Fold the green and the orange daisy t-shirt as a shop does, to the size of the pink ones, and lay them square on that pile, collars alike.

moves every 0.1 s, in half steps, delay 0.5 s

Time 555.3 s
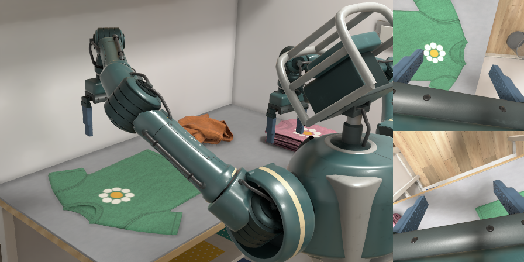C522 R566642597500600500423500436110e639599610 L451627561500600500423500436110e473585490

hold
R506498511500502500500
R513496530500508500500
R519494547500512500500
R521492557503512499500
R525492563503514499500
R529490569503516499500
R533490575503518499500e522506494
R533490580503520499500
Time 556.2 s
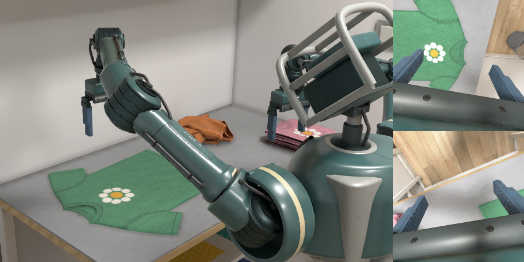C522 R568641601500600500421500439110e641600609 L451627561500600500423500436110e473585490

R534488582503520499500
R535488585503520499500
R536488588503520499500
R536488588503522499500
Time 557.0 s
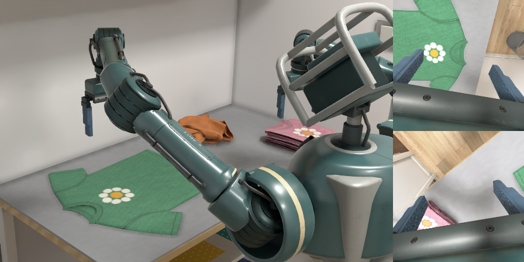C522 R581637630501600502408502460110e648605609 L451627561500600500423500436110e473586490

R531488579503518497500
R530488576503518499500
R526490570504516500500
R524492565504514500500
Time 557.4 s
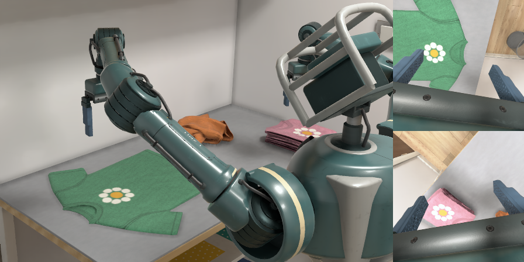C522 R590634652502600503403503477110e647605609 L451627561500600500423500436110e473586490

R522492560503514499500
R519492552503512499500
R512494533503508499500
R503498514
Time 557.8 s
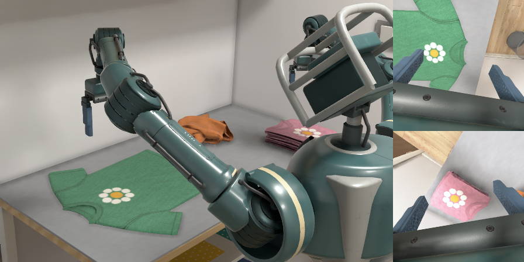C522 R597631668504600504400504491110e639603611 L451627561500600500423500436110e473586490

hold
hold
R499500497 L500502500
R488508486500496500500 L506510496
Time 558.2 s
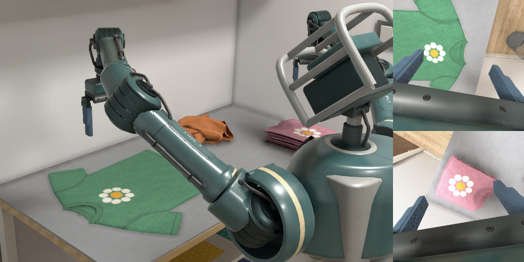C522 R602630680504600505400504501110e627601612 L451627561500600500423500436110e473586490

R476520470500490500500 L514520493
R466526457500486500500 L519528491500498500500
R462530451497484501500 L519534491
R458536447497482501500 L522538490500498500500
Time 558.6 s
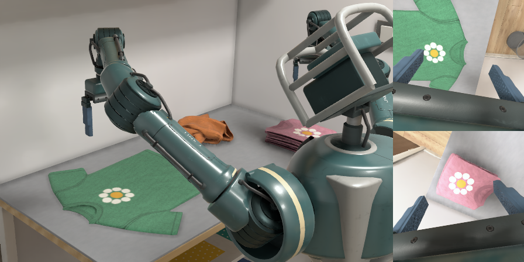C522 R602630681504600505400504501110e624601612 L451627561500600500423500436110e473586490

R454540441497482501500e531510498 L524540489
R452540435497480501500 L527542488500498500500
R449542432497478503500 L528544486e494502480
R445546430497478503500 L528548486500498500500e495504482
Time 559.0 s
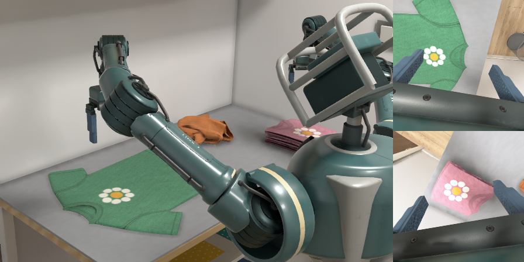C522 R596634674504600506400505494110e633603612 L454632559500600500423500436110e472586487

R445546430497478501500 L530548487e492506483
R444544428497478501500 L531550485500498500500e487514486
R442546427497476501500 L531550485e482526486
R442546427497476501500 L531548485501498498500e483526488
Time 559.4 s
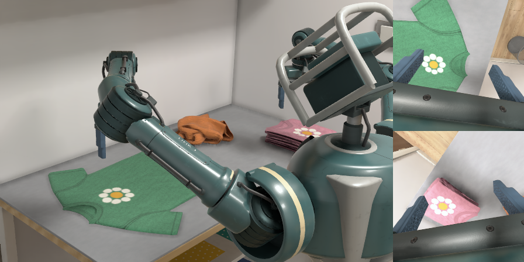C522 R586643661503600505402504479110e640606612 L460641557500600500424500435110e469587483

R444546428496478500500 L530548487501496498500
R446544429495478502500 L530548487
R449544432497478503500 L528548486
R451540437497480501500 L527544488500498500500
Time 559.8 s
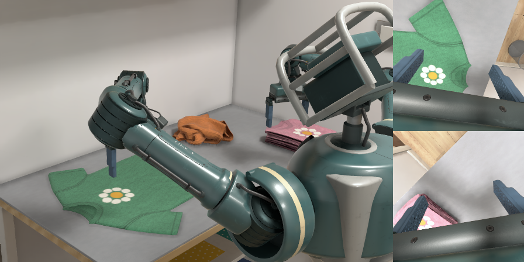C522 R574653646502600504407503463110e641608612 L466651554499600500425500434110e467589479

R452538440497482501500e461500505 L527540488
R457536444497482501500 L524538489498498499500
R461532448499484502500 L520536489
R466528457499486502500 L519530491
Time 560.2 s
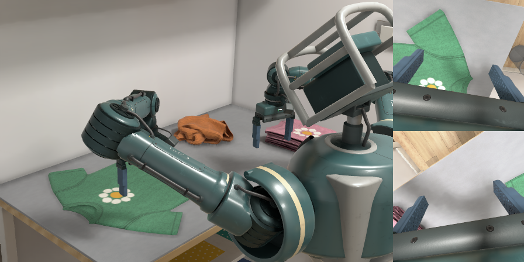C522 R562663630501600502415502448110e636610614 L473662551500600500426500432110e465593477

R472524464497488501500 L516524494e490518498
R484514478 L511514496e490518498
R495504491500498500500
R500500500
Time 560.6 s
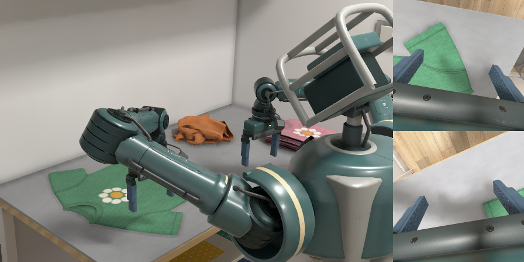C522 R552671618500600501423501436110e628611615 L478671548500600500427500431110e463596477

hold
hold
R502492501e502492501 L500492500e501492498
R502478501e502478501 L500478500e501478498
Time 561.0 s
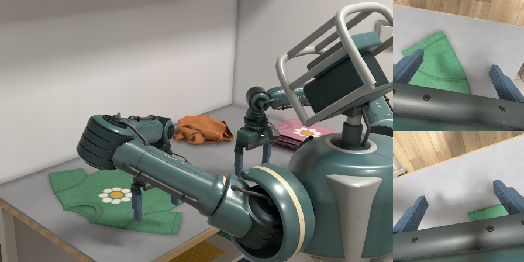C522 R547675611500600500427500431110e622612616 L481675547500600500427500431110e462599478

R500464500e500464500 L500464500e501464498
R500452500e500458500 L500452500e501458498
R500450500e500456500 L500450500500498500500e501456498
R500452500e500456500 L500454500e501456498
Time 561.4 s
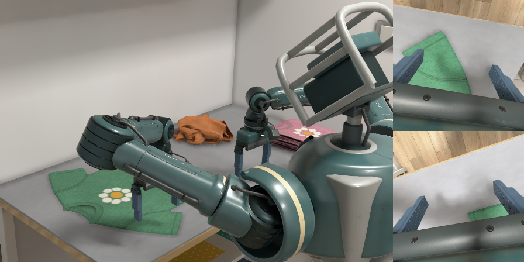C522 R547675612500600500428500431110e622612616 L481675547500600500427500431110e462599478

R500458500e500458500 L500458500500500500500e500458500
R500462500e500460500 L500462500e500460500
R500464500e500462500 L500464500e500462500
R500462500e500462500 L500462500e500462500
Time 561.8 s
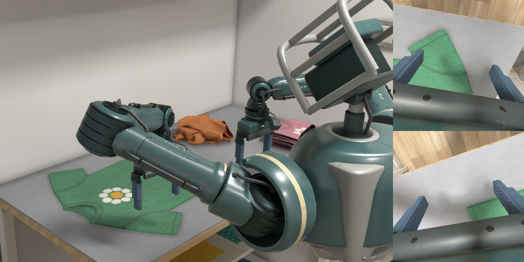C522 R547666612500600500428500431110e622605616 L481666547500600500427500431110e462593477

R500460500e500460500 L500460500e500462500
R500460500e500460500 L500460500e500462500
R500466500e500464500 L500466500e500462500
R500476500e499468502 L500476500e498466504
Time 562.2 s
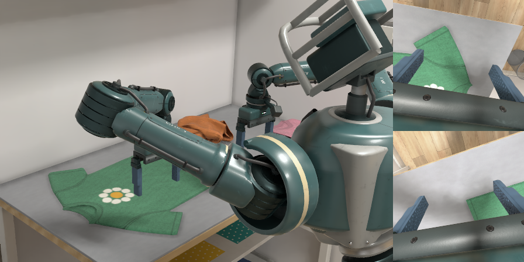C522 R548657612500600500427500431110e622596616 L481657547500600500428500431110e462583477

R500490500e499482502 L500490500e498480504
hold
L500500500
hold
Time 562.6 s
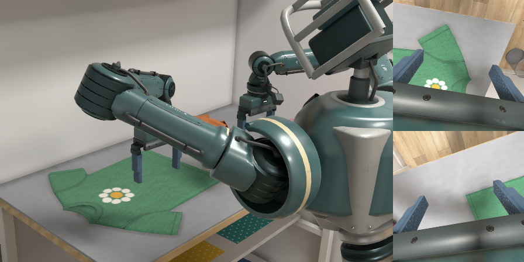C522 R548648612500600500427500431110e622588616 L481648547500600500428500431110e462575477

hold
B501500501
B509498505
B523496512
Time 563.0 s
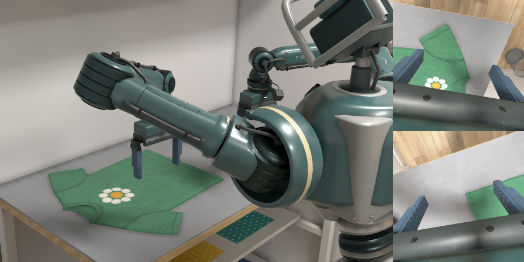C522 R547646612500600500427500431110e622584616 L481647547500600500428500431110e462570478

B538493521
B549492527
B554491530
B552491529
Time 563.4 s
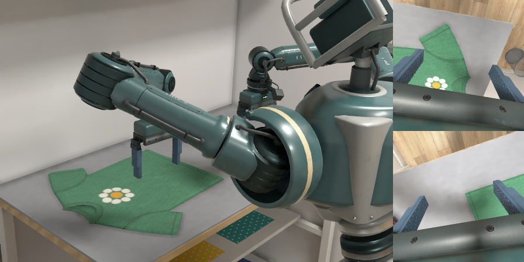C522 R547646612500600500428500431110e622584616 L481646547500600500428500431110e462570477

B544492525
B531494518
B515497509
hold
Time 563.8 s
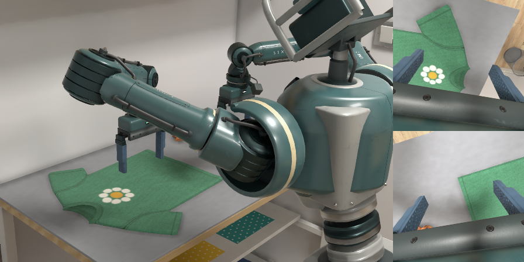C522 R531646624500600500432500426110e608584631 L469646555500600500432500426110e456570483

hold
R501498498
hold
hold
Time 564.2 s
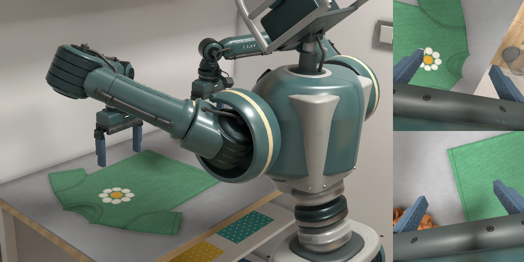C522 R513647636500600500437500422110e587584649 L456646563500600500438500422110e447570491

hold
R500522500500500500490 L498524499500500500490
R500548500499500502480 L498548499501500498480
R500570500497500501500 L496568498
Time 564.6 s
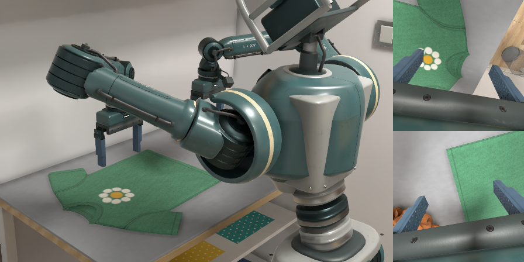C522 R513646635500600500437500422110e587584649 L456646562500600500438500422110e447570491

R500578500497500503480 L496576498503500499483
R499584497 L496586498503500497500
R499586497499500502487 L496588500503500497489e482568505
R499586497497500503500 L494586499503500499500
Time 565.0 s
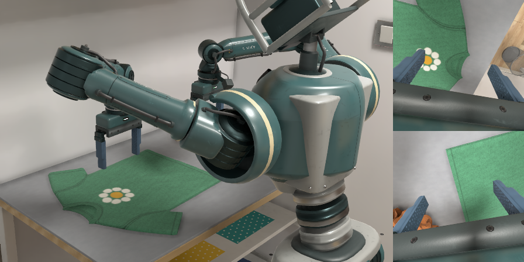C522 R513649635500600500437500422105e586584650 L456650562500600500438500422101e446571491

R500582500497500503488e491532500 L494580498503500499489
R500570500 L496568498503500499500
R500554500499498502500 L496556498503500499500
R500530500 L498532499
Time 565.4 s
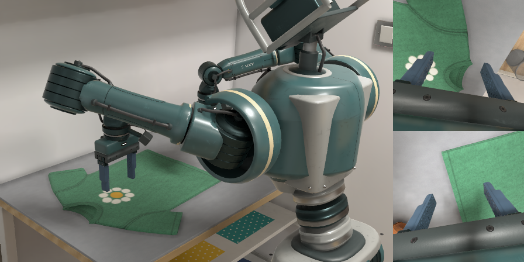C522 R513666635498600498437498422076e585592651 L455667562502600501437502422076e444579493

R500510500
hold
hold
R500506500 L500506500
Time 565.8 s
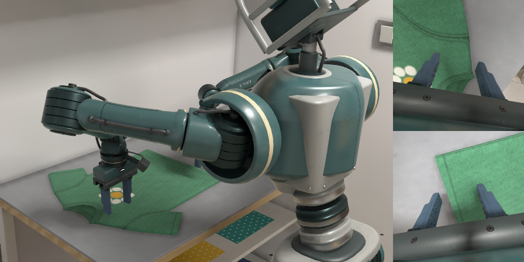C522 R513683635497600496438495422060e583599651 L454683561503600503438504422060e441591495

R500512500 L500512500
R500518500 L500518500e498522499
R500518500 L500520500e498526495
R500518500 L500518500
R500514500 L500514500
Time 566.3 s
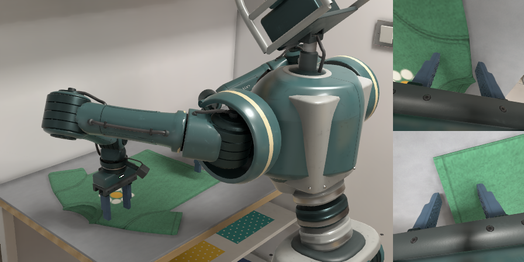C522 R513686635497600496438495422060e582602651 L454686561503600504438505422060e441593495

R500508500
L500504500
hold
hold
